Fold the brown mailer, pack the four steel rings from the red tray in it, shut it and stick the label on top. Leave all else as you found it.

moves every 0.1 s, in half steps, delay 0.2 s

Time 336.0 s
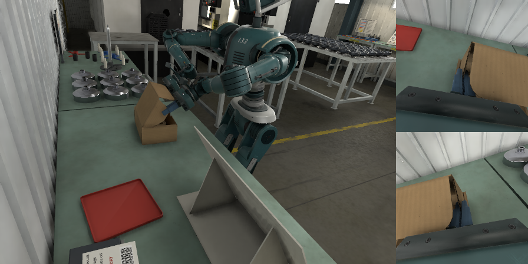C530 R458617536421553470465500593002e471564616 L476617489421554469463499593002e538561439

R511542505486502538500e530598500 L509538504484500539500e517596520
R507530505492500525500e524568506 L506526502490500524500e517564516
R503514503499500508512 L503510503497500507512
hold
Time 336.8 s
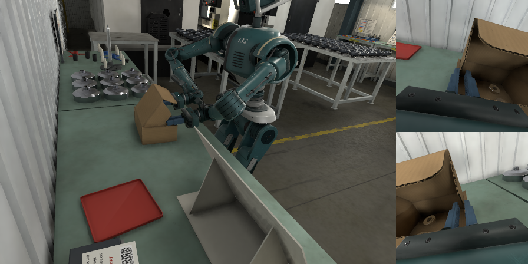C530 R463628538407512464464500593014e476585613 L480628491407512465465500593014e538583446

R541492515e519536527 L542490518e531536493
R558486522e529546534 L560486523e542546494
R563484526500500500512e533546536 L565484521e546546493
R530488543511498505500e528526557 L546488484504500491500e569522466
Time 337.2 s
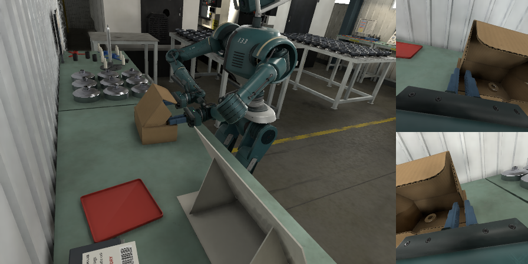C530 R467628540407512464464500593014e478589615 L485627493407513465464500593014e541586445

R486496559524496510500e521496585 L515492435509500478500e583472433
R459496567533494514500e516470596 L484488404511506463500e585412412
R451492564535494515500 L463480402515514454540e585376416
R457490551528494512500 L465470429514522452540e577380441
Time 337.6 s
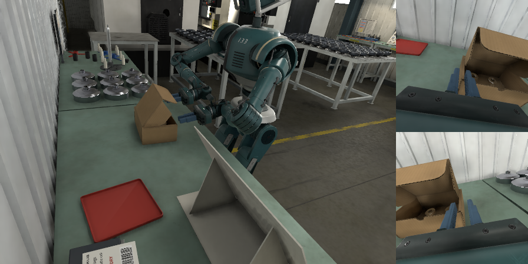C530 R473625548408513464463491592026e484594628 L494624489409521465464500593014e555589437

R467490536521496507500 L475464461510528456540e564400462
R473492528517498505500 L484464480508530460540e549418477
R472492525515498506500 L485466483507532462540
R471490523515498506500 L485462489506534461540
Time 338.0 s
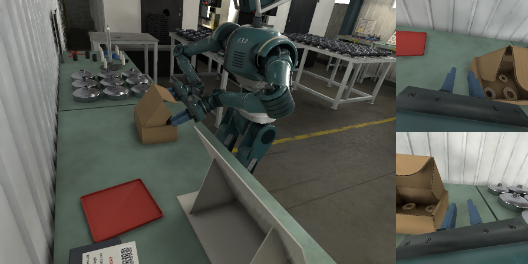C530 R465624559408512463460470587026e485584642 L487620474416549478476502597028e571565424

R466490518517496507500 L486454503501538461537
R463492515517496505500 L487448514498542462500
R461490514517498505500 L489448517496546464500
R451488512520496509500 L488442534489556459500e438458519
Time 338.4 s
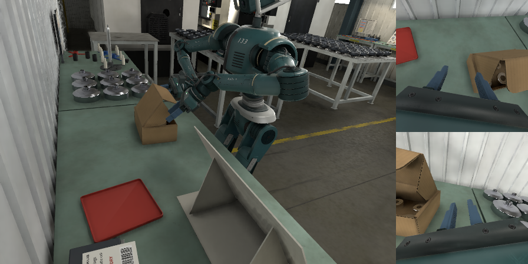C530 R459622564408513462460458582026e486578648 L484611471430572500500501600064e576551422

R434488507528494512500 L484428565480574450500
R423488502531494513500 L479432595470590448500
R419486496534494512500e488468493 L473450615463594454500
R421486493534494512500e484468487 L470480622464586461500
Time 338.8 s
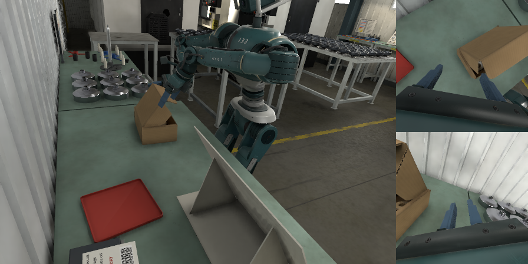C530 R447619566409513461461441571026e486572651 L480596479463591517546501589088e562540427

R421486491533492514500e484474482 L467510619472570469500
R420488490533492514500e484476482 L474522593483548480500
R420488490534494512500e481474477 L487514547493522491500
R423486487533494514500
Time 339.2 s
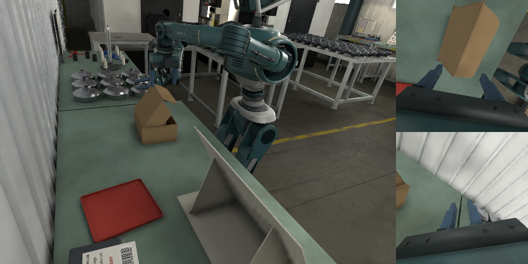C530 R429616565409513460465422552026e483566649 L474591504501600505589497545088e530531451

R423486487533492514500e487490479
R420488490533492514500e489498480
R419488492533494514500e484490471
R440490494526496511500
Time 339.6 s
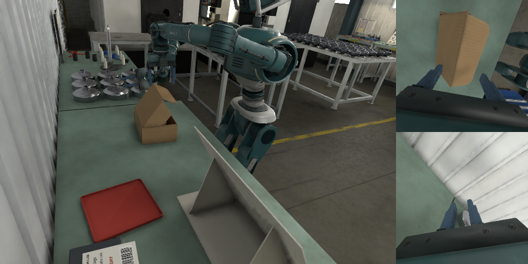C530 R412614562410514458472408529026e480562644 L473592509506600502593494536088e525532458

R471492497513498505500
hold
hold
hold
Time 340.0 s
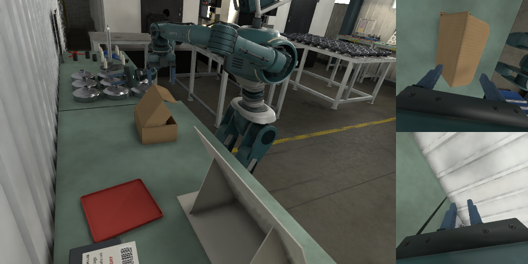C530 R399612561411515458479403511026e477560639 L472593509505600502593494536088e525533458

hold
hold
R501502498
hold
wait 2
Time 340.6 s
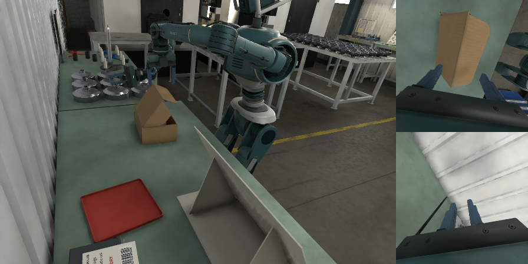C530 R399612561411515458479403511026e477560639 L472592510505600502593494536088e525533458

L498528499503500493496
L496558498507500483500e481534509
L497572497507502477500
L499568497507502483487
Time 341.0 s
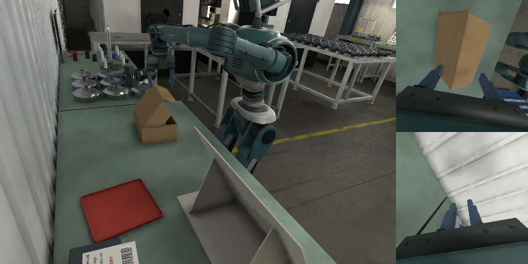C530 R400612561411515458479403511026e477560639 L472597509509600504593490536084e525534458

L500552500498500506500
L500534500488500528489
L502526501484500543500
L504526502483500545493e519472482
